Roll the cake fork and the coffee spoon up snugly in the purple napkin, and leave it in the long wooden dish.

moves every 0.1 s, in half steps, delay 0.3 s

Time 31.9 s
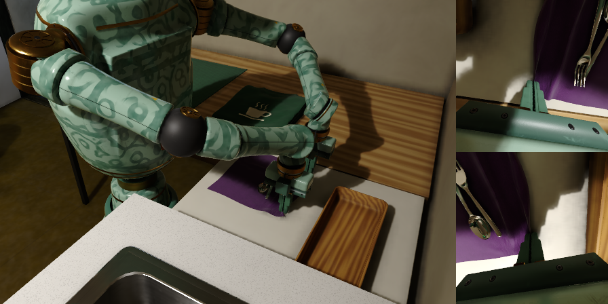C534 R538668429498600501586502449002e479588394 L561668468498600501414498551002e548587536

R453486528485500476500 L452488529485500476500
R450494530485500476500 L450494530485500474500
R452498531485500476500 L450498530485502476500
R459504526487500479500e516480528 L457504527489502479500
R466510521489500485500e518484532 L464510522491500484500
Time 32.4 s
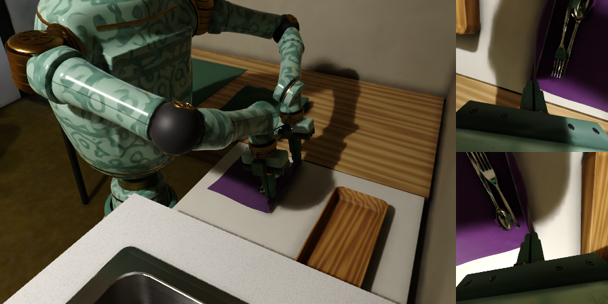C534 R528659435522597487583475451002e478580386 L551659474522597488417525549002e544584550

R468516518490500487500 L467516518492500486500
R468520518493500488500 L469520520492500486500
R471518519493500488500 L471518519492500486500
R474516515493500490518 L474516515493500490518
R484510509495500493500 L484510509495500493500
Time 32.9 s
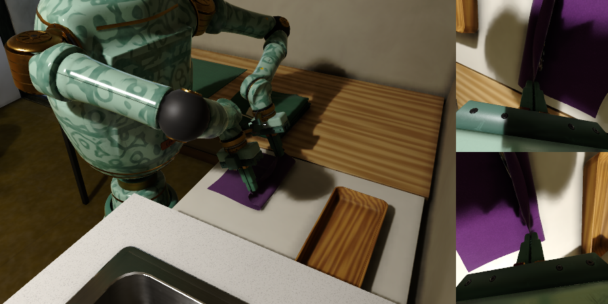C534 R517661441539589477577455455002e481578392 L540661481539589478423545546002e539588559

Re504496514
hold
R498498501 L498500501
R493494505502500504500 L493494503503500503500
R486486508505500507508 L486486508505500507508
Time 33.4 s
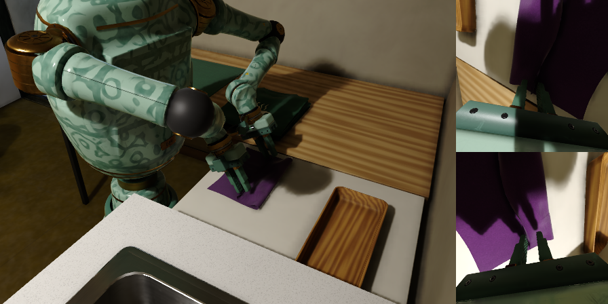C534 R512665444545585473573447457020e483579398 L535664484546585473427553543020e536591561

R479482511509500516500 L481482512509500516500
R474484515515500524500 L474482515515500524500
R467488520519500529500 L467486518517500530500
R458496524520502531500 L457494522518500532500
R449504528518500533500 L449504528520500533500
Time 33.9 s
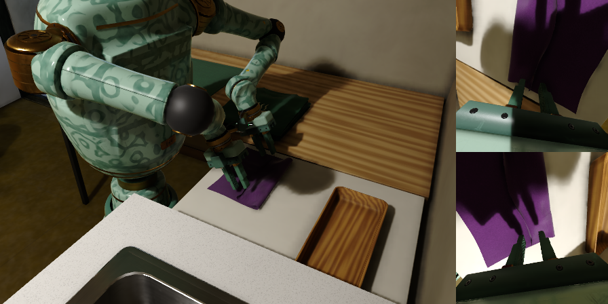C534 R509662446540588476576453455028e482577396 L532662486541588476424547545028e536590562

R443512530518500533500 L446512532520500533500
R445518530519500529500 L448516531519500529500
R453516527515500524500 L453516528514500522500
R470510517508500514500 L471510519508500514500
hold
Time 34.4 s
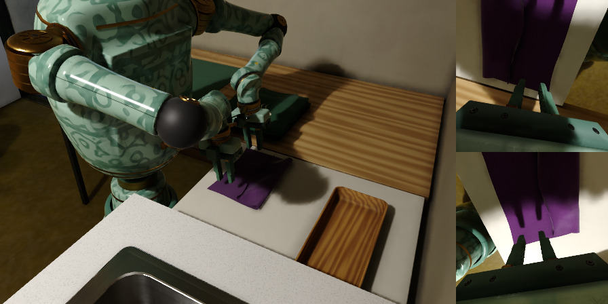C534 R497662452512599492585485450028e479582390 L520662492513599493415515550028e537586562

R498500501 L498500501
hold
hold
hold
hold
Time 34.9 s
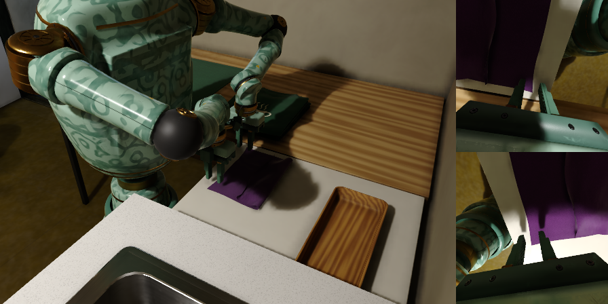C534 R491664456501600499586499449028e478586389 L514664496502600499414502551028e537587562

R499502498
hold
R500500500
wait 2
R502504499 L502506499
R505516496 L505516496
R505524496502500499500 L505524496
R503524497 L504526498
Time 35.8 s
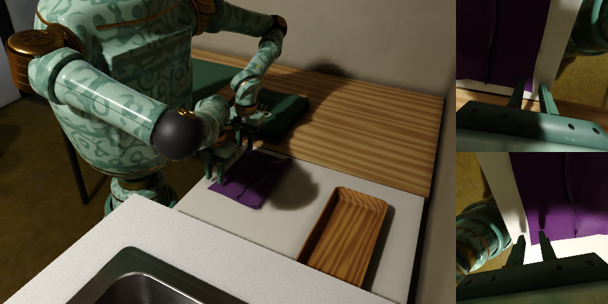C534 R491665456501600499586499449028e478586389 L514664496502600499414502551028e537587562

R502518499 L502520499
R500516500 L501514502
R500512500 L501512502
R499510498 L501508502
R499508498498500501500 L501506502500498500500
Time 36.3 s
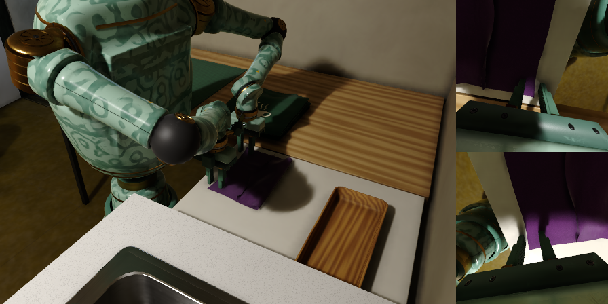C534 R492668455502600499586498449028e477588389 L515668496503600499414503551028e537589560

R499506498
hold
hold
hold
hold
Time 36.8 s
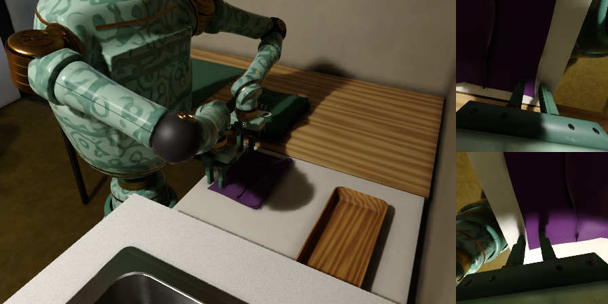C534 R492668455502600498586497449028e477588389 L515668496503600498414504550028e537589561

R499504498500500500494 L503504501500500500494
R501504497
R501504497500500500490 L502504499500500500490
R501504497 L502504499
R501504497498500501492 L502504499503500501492
R503504497498500501492 L504504498503500501492
